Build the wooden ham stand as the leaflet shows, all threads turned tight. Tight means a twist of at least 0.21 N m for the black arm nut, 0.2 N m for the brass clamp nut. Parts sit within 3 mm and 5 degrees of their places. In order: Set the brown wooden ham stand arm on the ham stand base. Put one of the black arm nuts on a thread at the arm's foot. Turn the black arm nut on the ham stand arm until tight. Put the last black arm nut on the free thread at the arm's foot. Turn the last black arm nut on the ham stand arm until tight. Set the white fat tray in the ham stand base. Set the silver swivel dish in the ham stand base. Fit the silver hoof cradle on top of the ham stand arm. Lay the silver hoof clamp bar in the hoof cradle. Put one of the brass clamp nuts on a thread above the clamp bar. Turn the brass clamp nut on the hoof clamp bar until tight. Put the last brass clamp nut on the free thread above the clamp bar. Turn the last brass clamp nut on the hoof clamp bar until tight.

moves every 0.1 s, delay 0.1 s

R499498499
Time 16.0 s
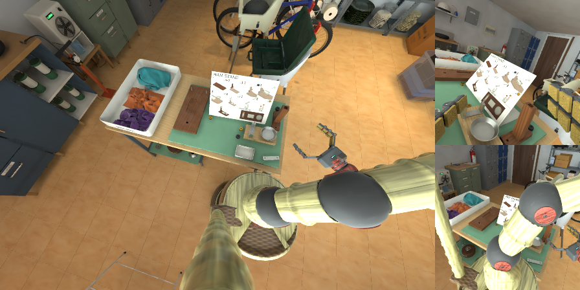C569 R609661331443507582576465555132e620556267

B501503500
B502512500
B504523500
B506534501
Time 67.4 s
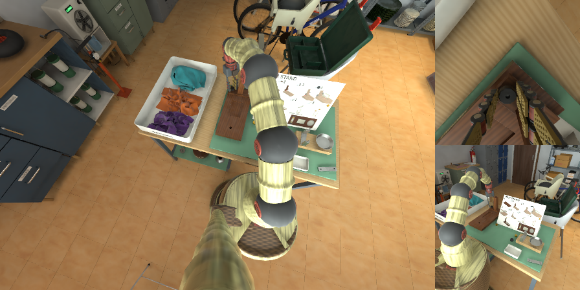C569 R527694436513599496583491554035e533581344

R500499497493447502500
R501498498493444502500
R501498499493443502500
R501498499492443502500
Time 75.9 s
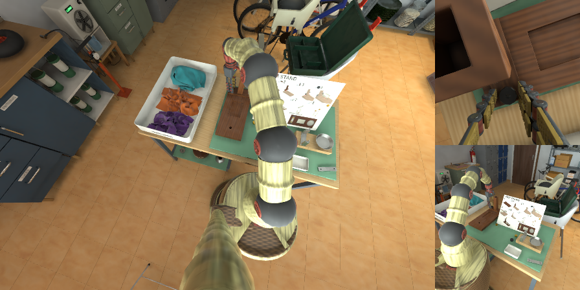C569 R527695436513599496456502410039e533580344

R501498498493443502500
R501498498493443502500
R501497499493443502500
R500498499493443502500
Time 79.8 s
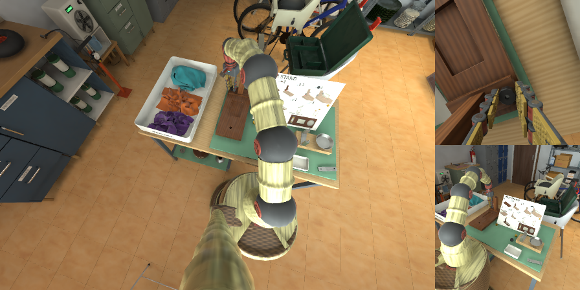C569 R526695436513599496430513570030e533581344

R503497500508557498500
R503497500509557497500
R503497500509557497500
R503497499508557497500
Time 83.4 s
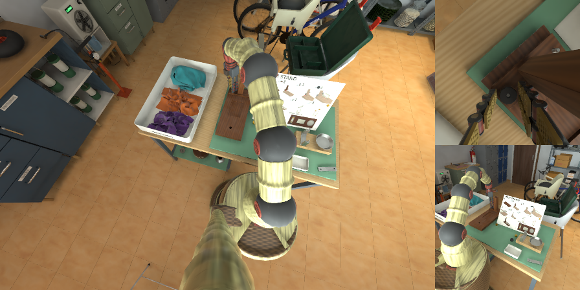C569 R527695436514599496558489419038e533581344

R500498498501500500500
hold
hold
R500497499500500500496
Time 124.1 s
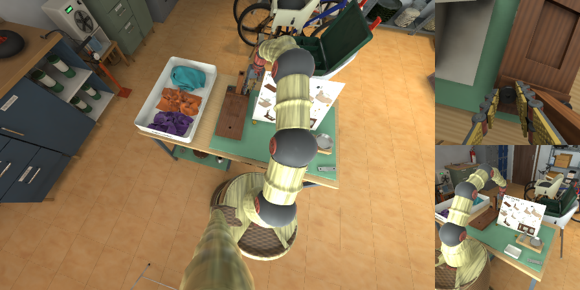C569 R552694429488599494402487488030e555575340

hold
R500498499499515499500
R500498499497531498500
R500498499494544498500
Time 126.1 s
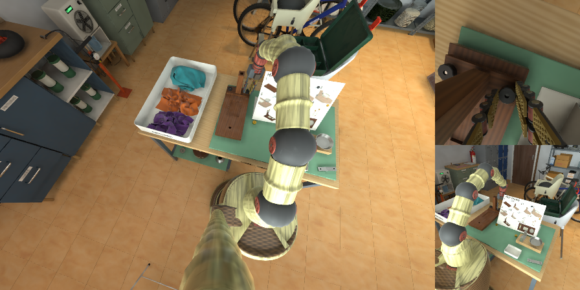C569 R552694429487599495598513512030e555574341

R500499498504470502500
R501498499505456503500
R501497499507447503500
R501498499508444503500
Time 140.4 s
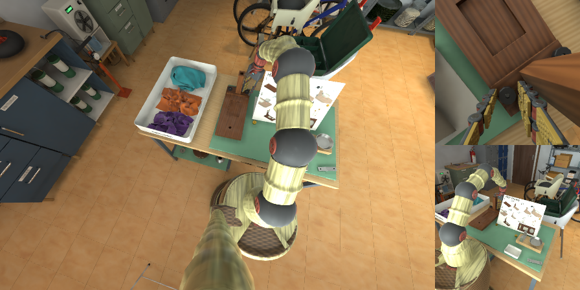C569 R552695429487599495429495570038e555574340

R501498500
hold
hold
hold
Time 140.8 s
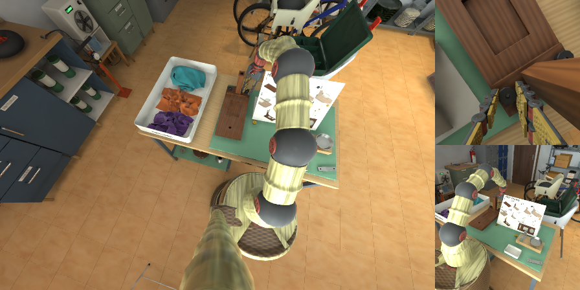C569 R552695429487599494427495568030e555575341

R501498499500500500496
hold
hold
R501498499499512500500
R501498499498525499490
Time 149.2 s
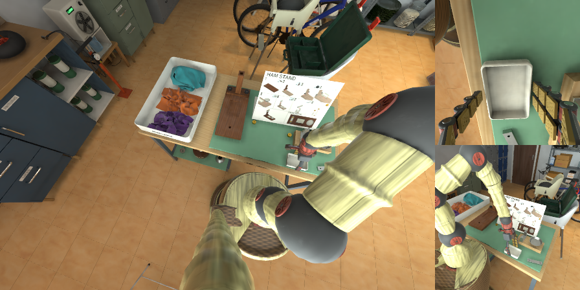C569 R618704308525597493526500596090e572543278

hold
hold
hold
R500499499
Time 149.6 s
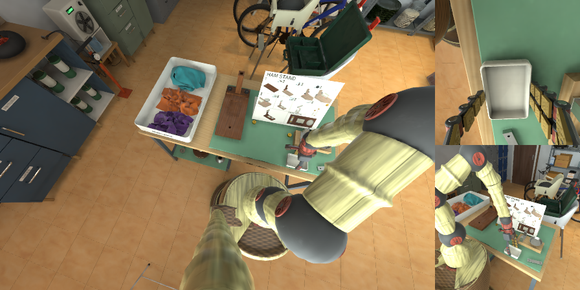C569 R618704308525597493526500596079e572543278

R500499499500500500496
hold
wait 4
R499486500
R496474501500499500500
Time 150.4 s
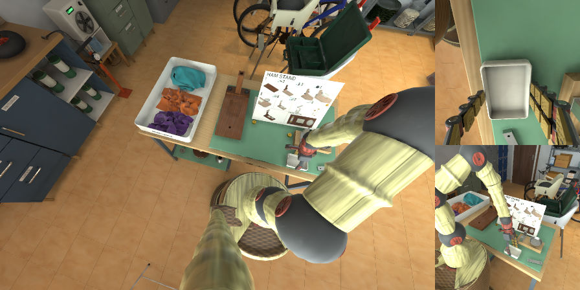C569 R618704308525597493527500596079e572543278

R484472508500498500500
R470479516500496501500
R462486526500492501500
R458492531500488502500
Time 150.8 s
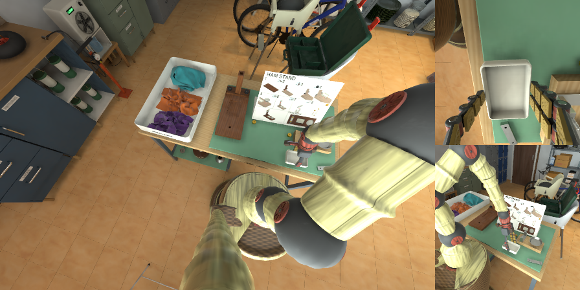C569 R612694312526596494523500597079e565536274

R458495533500485503500
R458497533500484504500
R458497533500483504500
R459497534500483503500
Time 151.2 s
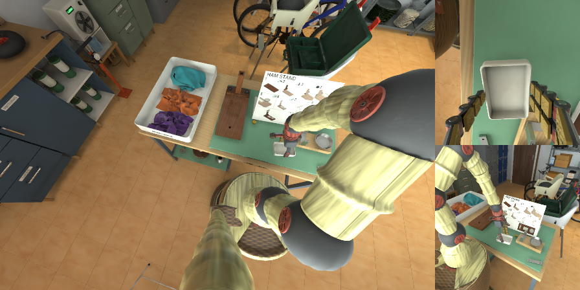C569 R594692326524597498503501600079e559534277

R459497534501482503500
R459497535501481503500
R461497536501481502500
R462497537501480502500
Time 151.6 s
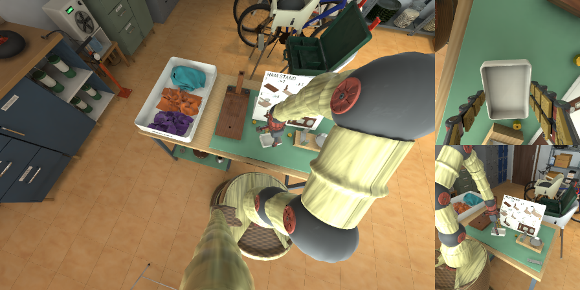C569 R577691341521598504476501597079e554534283

R462498537501479502500
R463497538501478501500
R464497539501477500500
R465496540502476500500
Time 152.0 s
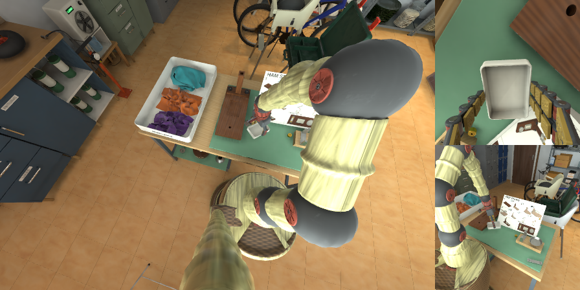C569 R560690357518598510448501585079e548536291

R466497539502476500500
R466497540502476500500
R466498541502475500500
R467499542502476500500
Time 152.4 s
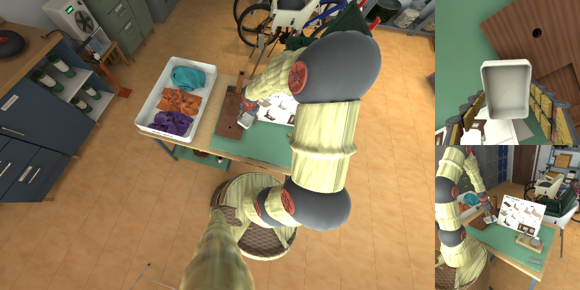C569 R546689374515597517421501562079e543539299

R470503541502478500500
R474507540503479500500
R483509533503484500500
R491509523502490500500
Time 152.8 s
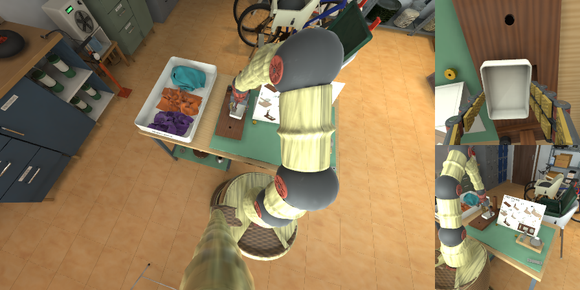C569 R532691392509597523405501532079e538544309

R497505511
R500501503501498500500
hold
hold
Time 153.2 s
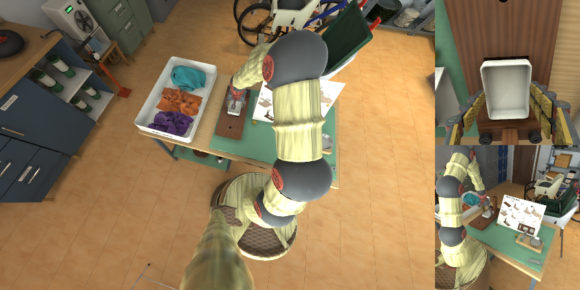C569 R530694399507596525403500523079e537547313

R500499499499500502500
R500501499498500506500
R500503499498501507500
R501503499
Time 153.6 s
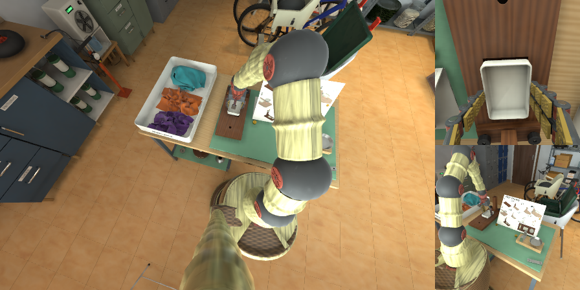C569 R530695399503597524403497523079e539547315

R501501499
R502500500
R503500500501500498500
R502501499502500495500
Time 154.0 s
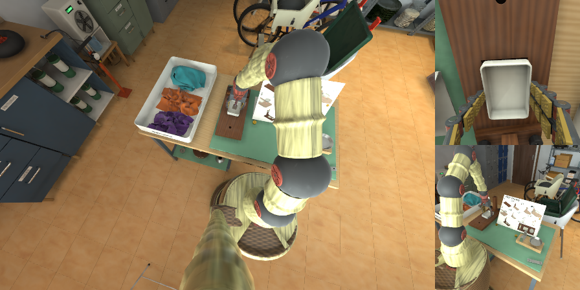C569 R530696399500597523403494524079e539548316

R499502498502500494500e491504505
R498502498502500496500
R499501499
R501502498
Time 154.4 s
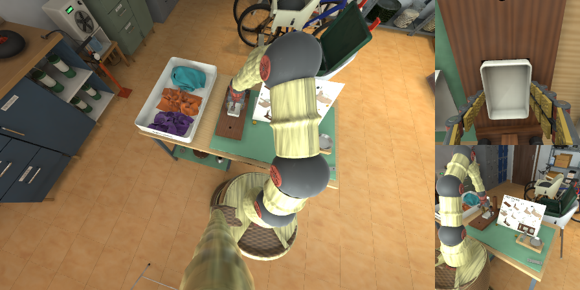C569 R530698399507596526403500524079e537550316

R501501498
hold
hold
R500500499500500500514
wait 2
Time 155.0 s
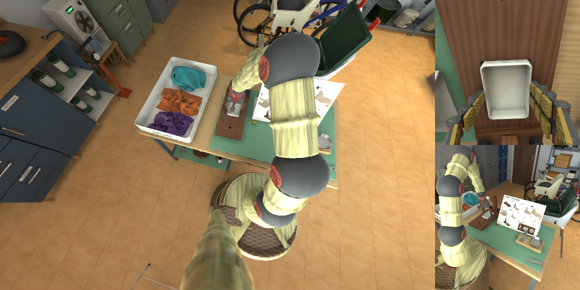C569 R529699399507596526403500524079e536550317

R501500498
hold
hold
hold
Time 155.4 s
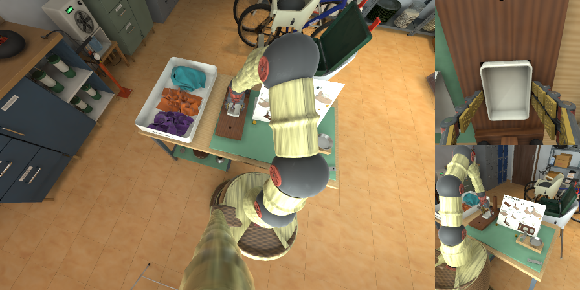C569 R529700399507596526403500524091e536550317

hold
hold
hold
R500483494
R503469488
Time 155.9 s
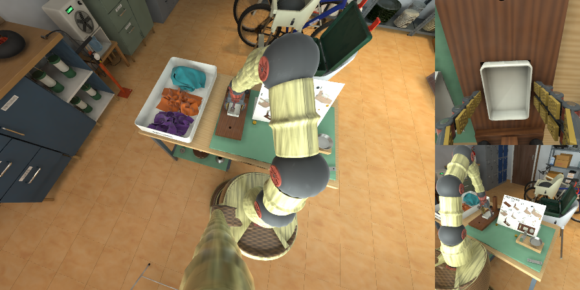C569 R529699398507596526403501524093e537550316

R517468480
R534478473
R546486474500500500500
R550490477
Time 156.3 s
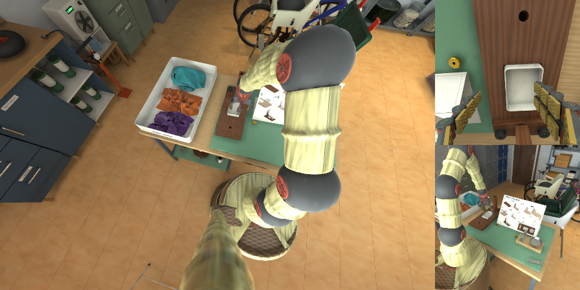C569 R539688390506596526403500523093e541541306

R552492479501500499500
R552491479
R552491478501501499500
R552491479
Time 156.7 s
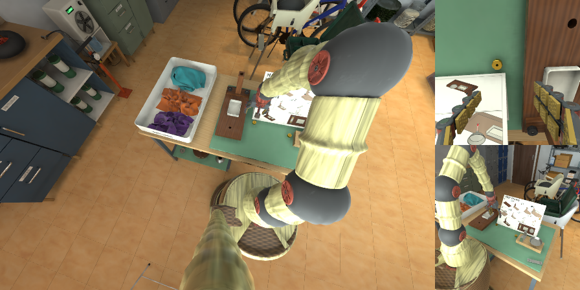C569 R561685380507596528403500523093e551536298

R553491479
R553492479501500499500
R553492478
R553492478
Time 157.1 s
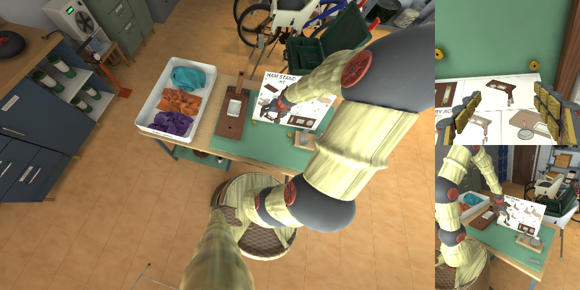C569 R583682371507595529403500523093e559533291

R553492478500501499500
R553493479501501499535
R554495479
R554496479501501499500
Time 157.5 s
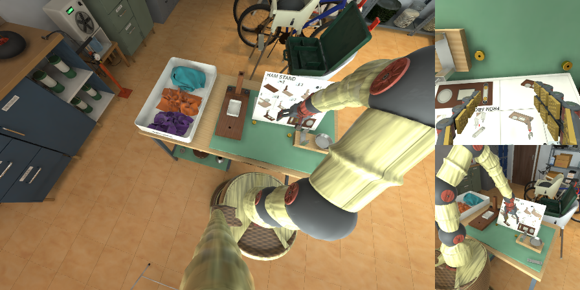C569 R605679362507595531403499524093e567532284

R553498479502501498500
R552499479
R553500479502501498500
R553502480
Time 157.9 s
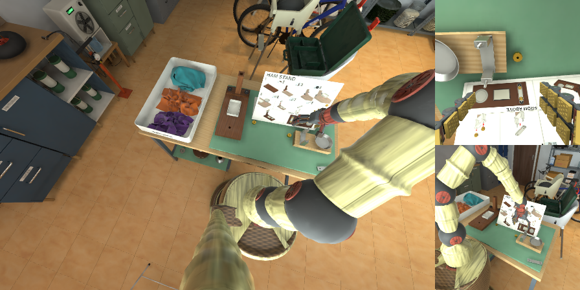C569 R628679354508594533403499524115e575534280

R552504478502501499500
R551505477502501499500
R546508472502501498500
R539511468502501498500
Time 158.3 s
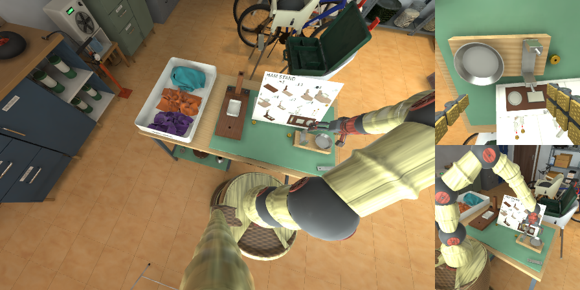C569 R650681344508593536403499525128e585539277

R523513468
R509512472
R501507484
R499502494500500499500
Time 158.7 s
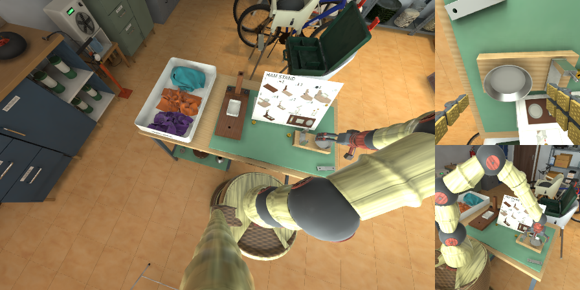C569 R658687332509592538403499526128e591544273

hold
hold
hold
R499498499
R498498499
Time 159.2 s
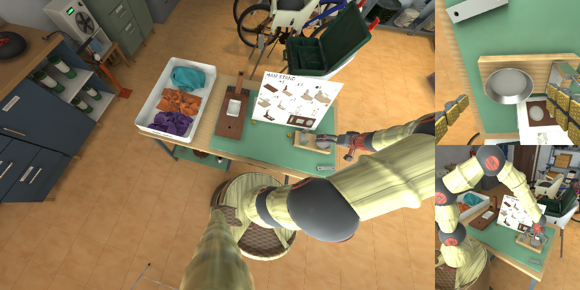C569 R659687331510592538403500525128e592544273

R497498500
hold
R499498499
hold
hold
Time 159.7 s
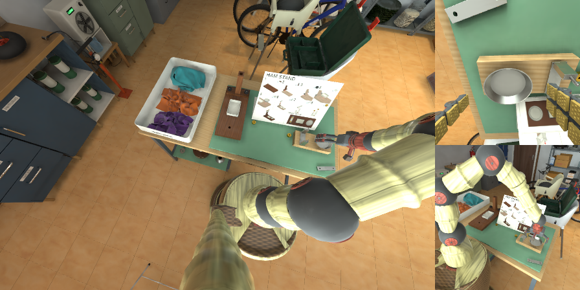C569 R658687331510592538403500525128e592544273

R498507503500500500486
R498516508
R499520509
R501518507
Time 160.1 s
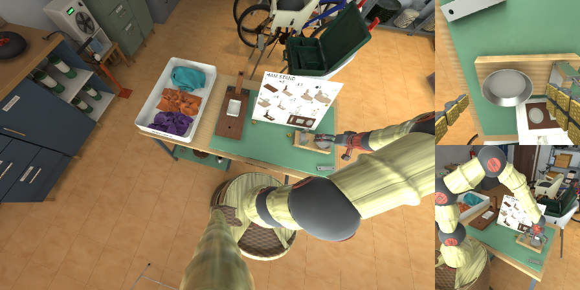C569 R658691333509592538403500525128e594546275

R501512505
R499509502
R499503501
hold
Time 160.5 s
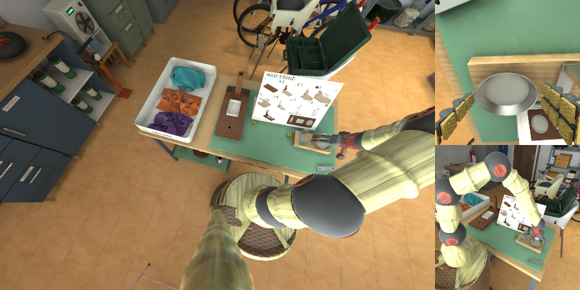C569 R659698336509592538403499525114e597551277

hold
R499498499500500499460
R499499499500500499460
R499499499501500500460
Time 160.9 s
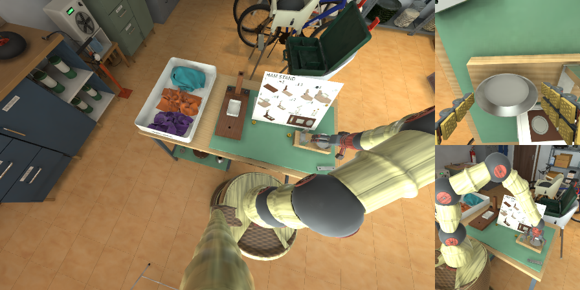C569 R659698336510592538403500525114e597551278

hold
R500497499500500500460
R499498500500500500460
R499498500500500500490
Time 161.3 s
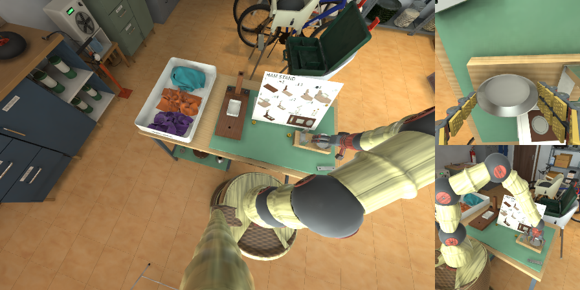C569 R659698336510592538403500526103e597552277

R499498499500500500490
R499498499500500500490
hold
hold
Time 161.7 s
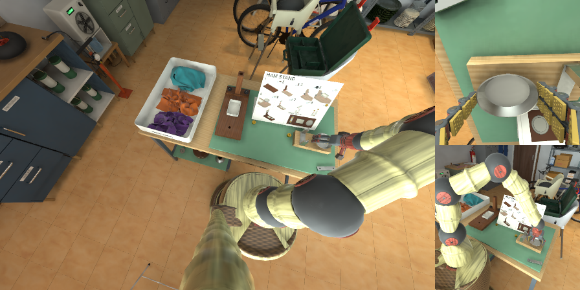C569 R659698336510592538403500526102e597552277

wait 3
R499485499
R497471500
R491464504500501500500
R483465510
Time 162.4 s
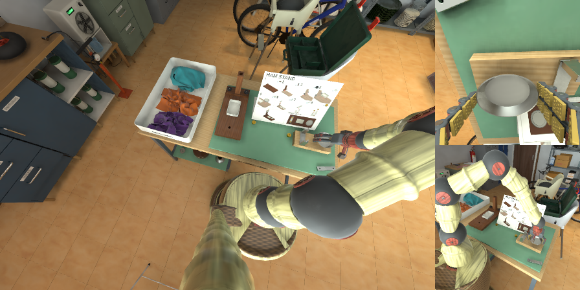C569 R658693336510592538403500526102e594548276

R474464518500502500500
R468464523500502500500
R464465525500502500500
R462466524500503501500
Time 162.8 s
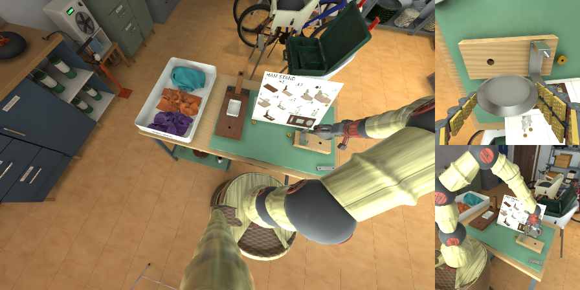C569 R649678343512592537404501528102e583538275

R458472522500505501500
R454478520500506501500
R450489516500508501500
R449498512501510501500
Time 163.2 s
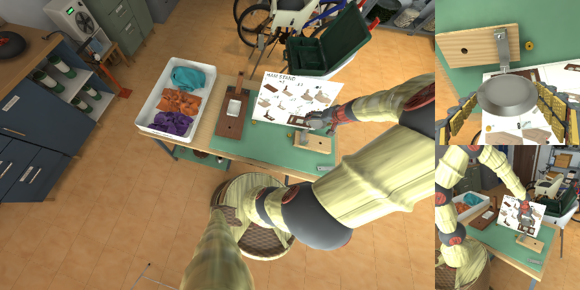C569 R631667353514592536407501535102e570530273

R453507507501510501500
R459511503500509501500
R463513501500509501500
R464512502501508501500
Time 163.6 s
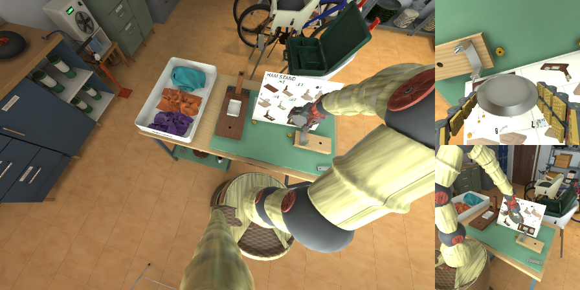C569 R612669357519592533413501549102e563527274

R463512501501508501500
R460511502500509500500
R453511504500509500500
R448510507501508501500
